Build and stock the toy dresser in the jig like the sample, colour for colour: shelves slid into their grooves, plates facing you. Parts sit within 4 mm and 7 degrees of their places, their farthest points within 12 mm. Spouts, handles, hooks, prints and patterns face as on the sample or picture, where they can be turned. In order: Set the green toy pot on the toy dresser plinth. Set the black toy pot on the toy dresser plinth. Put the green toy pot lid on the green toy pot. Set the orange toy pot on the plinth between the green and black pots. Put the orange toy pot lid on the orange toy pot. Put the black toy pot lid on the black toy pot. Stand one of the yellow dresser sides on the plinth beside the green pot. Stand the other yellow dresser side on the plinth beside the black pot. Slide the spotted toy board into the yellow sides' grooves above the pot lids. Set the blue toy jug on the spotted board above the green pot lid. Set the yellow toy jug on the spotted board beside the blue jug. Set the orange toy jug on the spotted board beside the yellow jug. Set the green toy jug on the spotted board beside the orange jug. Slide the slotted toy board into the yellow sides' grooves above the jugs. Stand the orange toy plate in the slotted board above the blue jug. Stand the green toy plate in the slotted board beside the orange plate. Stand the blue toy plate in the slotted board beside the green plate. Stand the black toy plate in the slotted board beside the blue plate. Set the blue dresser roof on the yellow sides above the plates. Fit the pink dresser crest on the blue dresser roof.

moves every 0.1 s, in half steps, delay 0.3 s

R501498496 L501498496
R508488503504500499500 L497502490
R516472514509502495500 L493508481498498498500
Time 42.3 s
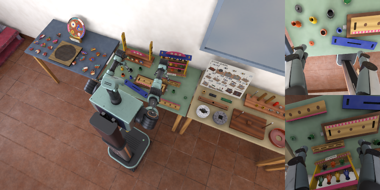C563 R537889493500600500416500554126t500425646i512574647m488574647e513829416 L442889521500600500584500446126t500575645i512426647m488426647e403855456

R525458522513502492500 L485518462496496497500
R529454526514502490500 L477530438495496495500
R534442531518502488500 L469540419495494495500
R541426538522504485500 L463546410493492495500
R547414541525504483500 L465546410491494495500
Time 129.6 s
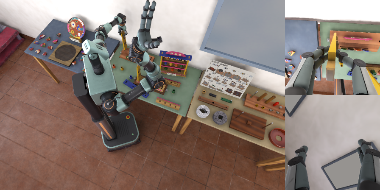C563 R504614377530407477488472595126t500425646i512574647m488574647e511743399 L438876621495600503591506459006t500513645i512490646m488490646e401800552

hold
L502492488498504500500
L509488479498510502500
L519480466497522506500
L529476454497532508500
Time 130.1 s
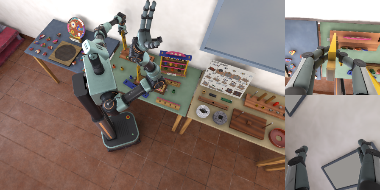C563 R504614378530407477488472595126t500425646i512574647m488574647e511743399 L438874621495600502591506459006t500513645i512490646m488490646e400799553

L541470439497544508500
L551470429497552508500
L557472425497554504500
L559474426498554500500
L559476426498554498500
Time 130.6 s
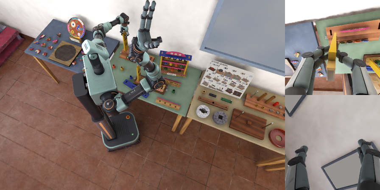C563 R504614377530407477488472595126t500425646i512574647m488574647e511743399 L445870612490599502578509438006t500513645i512490646m488490646e397797553

L561480426499554496500
L559482426499554494500
L559482426499554492500
L557480425501554492500
L555480425501554490500
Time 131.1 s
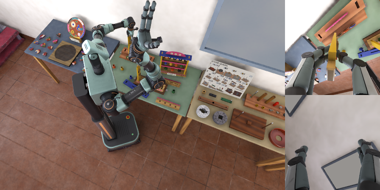C563 R504614377530407477488472595126t500425646i512574647m488574647e511743399 L461864593491599506538509408006t500513645i512490646m488490646e396798553

L553482425501552490500
L553482425501554490500
L551480427500554488500
L551480425500554488500
L549480426502552488500
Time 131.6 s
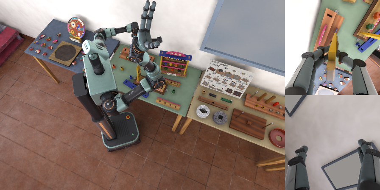C563 R504614377530407477488472595126t500425646i512574647m488574647e511743399 L476860576501600509493509401006t500513645i512490646m488490646e399805549

L547482428502550486500
L539484437502546488500
L534486444501540490500
L524488461501526492500
L512492475501516494500
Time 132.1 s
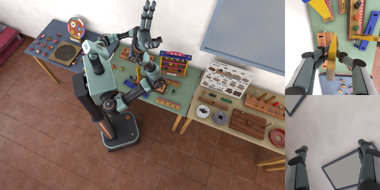C563 R504614377530407477488472595126t500425646i512574647m488574647e511743399 L491856556515599506448513416006t500513645i512490646m488490646e405817543

L504494488
hold
hold
hold
hold
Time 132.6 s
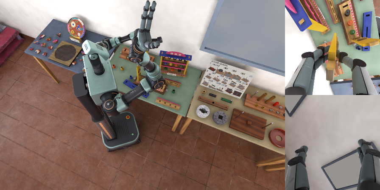C563 R504614377530407477488472595126t500425646i512574647m488574647e511743399 L498854546524597502428519433006t500513645i512490646m488490646e409822539

hold
L498498498
hold
L498498498
Lt500478489
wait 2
B502498499
B507491496
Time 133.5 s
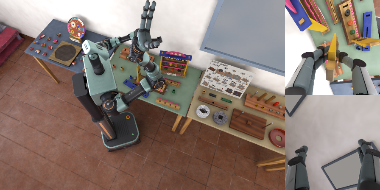C563 R504614377530407477488472595126t500425646i512574647m488574647e511743399 L498854546524597502428519433006t500513645i512490646m488490646e409822539

B515482491
B524472486
B530464482
B536456479
B539453477
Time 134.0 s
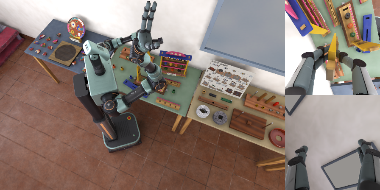C563 R506613374529407476490472596126t500425646i512574647m488574647e515743395 L505854542524597501427519434006t500513645i512490646m488490646e415823536

Li500519490 B542450475
B541450476
B539452477
B536456478
B532461480
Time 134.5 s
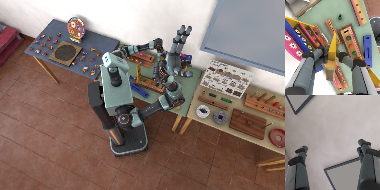C563 R532614345528408474498472596126t500425646i512574647m488574647e537743369 L543854513524597499422519440006t500513645i512490646m488490646e449823517

B525469484
B518478489
B512487493
hold
hold
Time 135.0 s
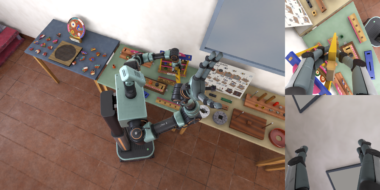C563 R549615319526408472505472596126t500425646i512574647m488574647e556742343 L571854487523597498418519446006t500513645i512491646m488490646e479822498

hold
hold
hold
hold
hold
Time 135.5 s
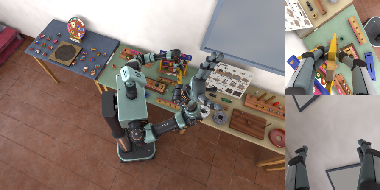C563 R547614320525407472505472596126t500425646i512574647m488574647e559742339 L572854486524597497418519447006t500513645i512491646m488490646e484822495

hold
hold
hold
R494498499 L490502501500506500500
L484508500502512502500
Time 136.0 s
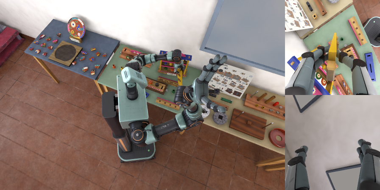C563 R550614318525408472506472596126t500425646i512574647m488574647e559743339 L574854485524597497418519447006t500513645i512491646m488490646e484822495

L471516502506522503500
L459526502507534505500
L447534506507544507500
L438538509507550507500
L434540511509552507500
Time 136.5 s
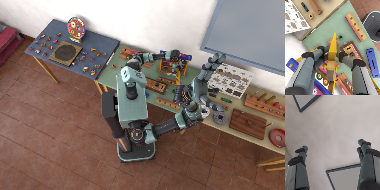C563 R549614319525407472506472596126t500425646i512574647m488574647e559743339 L569857486522598497411518458006t500513645i512491646m488490646e481821497

L434542511509554507500
L436540509507554507500
L438538507507552507500
L445534506507546507500
L452528507505538507500
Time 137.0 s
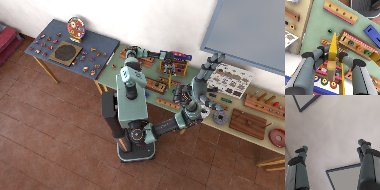C563 R549614319525407472506472596126t500425646i512574647m488574647e559743339 L553868489513599496401513504006t500513645i512491646m488490646e468809505

L467520505503526505500
L477512503502516502500
L488506500
hold
hold
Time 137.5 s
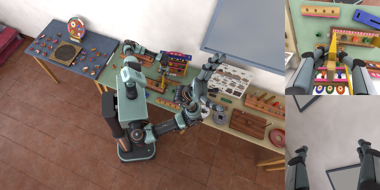C563 R549614319525407472506472596126t500425646i512574647m488574647e560743339 L541877491507600497408507539006t500513645i512491646m488490646e463797510

hold
L500500500
L502506500
L502510498
L498508498
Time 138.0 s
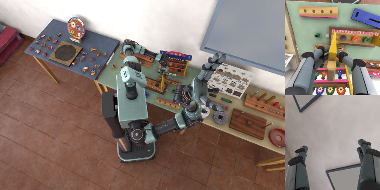C563 R549614319525407472506472596126t500425646i512574647m488574647e560743339 L540878492506600497409507540006t500513645i512491646m488490646e462796510

L496506497
L496504497
hold
hold
hold
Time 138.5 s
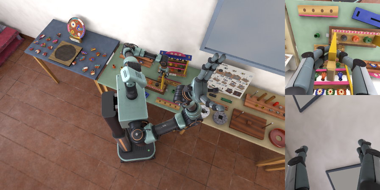C563 R549614319525407472506472596126t500425646i512574647m488574647e560743339 L541880492506600497409507540006t500513645i512491646m488490646e461803508

L499508496502500498500
L497518493
L495522493502502500500
L495522495
L496520497
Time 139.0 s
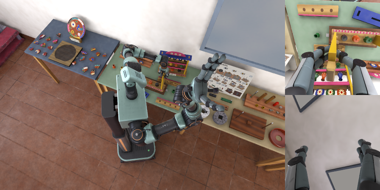C563 R549614319525407472506472596126t500425646i512574647m488574647e560743339 L541882491507600498409507540006t500513645i512491646m488490646e461804506

L498516500
L498512500
L496508499
L496502499t500479490
L496496499
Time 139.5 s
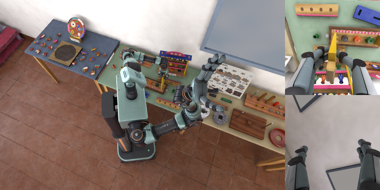C563 R549614319525407472506472596126t500425646i512574647m488574647e560743339 L541885491507600499409507541006t500513645i512491646m488490646e460812502

L496496499
hold
hold
hold
Lt500489496i500510496m500510496
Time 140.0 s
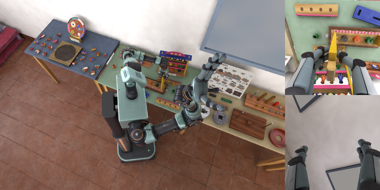C563 R549614319525407472506472596126t500425646i512574647m488574647e560743339 L541885491506600498409506541006t500514645i512491646m488490646e460811503

L498496498t500499500i500501500m500501500
Lt500501500i500499500m500499500
L497496495t500502500i500497500m500497500
L492498485t500503499i500496499m500496499
L484498471t500508500i500490500m500490500
L473498448t500517500i500483500m500482500
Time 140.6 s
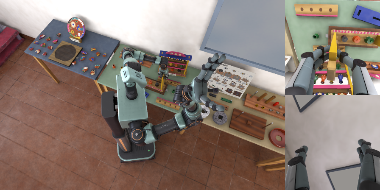C563 R549614319525407472506472596126t500425646i512574647m488574647e560743339 L541885491506600499409506541009t500515646i512489647m488489647e460810503

L466500430500498498500t500523500i500476500m500476500
L471512433498486498500t500520500i500478500m500478500
L486524441496472499500
L501540450494458501500i500492500
L514550458494450501500
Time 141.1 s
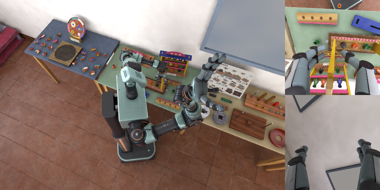C563 R549614319525407472506472596126t500425646i512574647m488574647e560743339 L536885481507600499409507541040t500531646i512474646m488473647e456813500

L520554458494444501500
L522554461496444501500
L524554461497442504500
L524554463497442504500
L526554461497442504500
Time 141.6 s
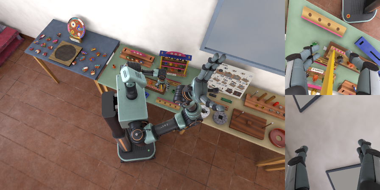C563 R549614319525407472506472596126t500425646i512574647m488574647e559743339 L538898467508600496400507497067t500543645i512459646m488459647e453834477

L526554461499444504500
L526556461499444504500
L526560461499444504500
L526560461501444504500
L526558461501444504500
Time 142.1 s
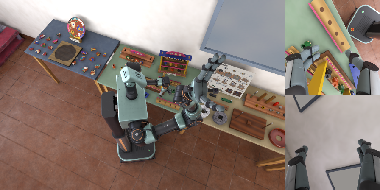C563 R549614319525407472506472596126t500425646i512574647m488574647e559743339 L544912458505600498413503451067t500543645i512459646m488459647e462846454

L524558463501450504500
L518554470501458504500
L511544481502472502500
L503532492500488500500
L498516498
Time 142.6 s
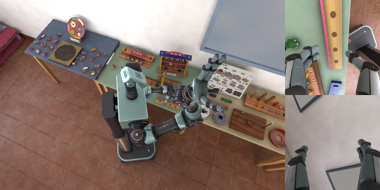C563 R549614318525407472506472596126t500425646i512574647m488574647e559743339 L551928448501600500448500414067t500543645i512459646m488459647e474849440

hold
hold
hold
hold
hold
